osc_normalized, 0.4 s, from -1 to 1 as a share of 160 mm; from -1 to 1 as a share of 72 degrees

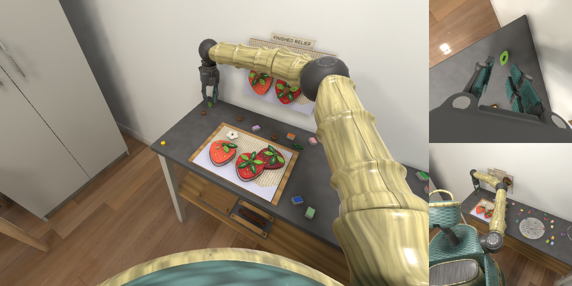R 971 -106 59, 0 0 -100, 13 -99 0, 35. Base. Head -8 46. Camera 130 -12 612, 69 -10 -72, -14 -99 0

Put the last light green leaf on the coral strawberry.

[0.003, -0.003, -0.042, 0.000, 0.000, 0.007, 0.38, 0.000, 0.000, 0.000, 0.000, 0.000]
